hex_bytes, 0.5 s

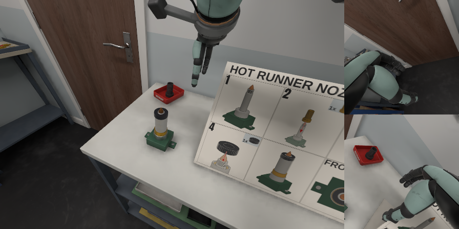R 74 132 301, 0 100 0, 35 0 94, 66, tips 12 0 105, 18 79 106, 4 79 105. L -426 169 222, 0 100 0, 23 0 -97, 51, tips 13 -7 105, 18 -71 106, 3 -71 105. Base. Head -14 24. Camera 372, 5 66 75, 100 -8 0

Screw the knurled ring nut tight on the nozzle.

7F780E7FD80680E7E92F28008008008008008008008008007FA8008028008008005EA800800800800800800800800800800800800800800
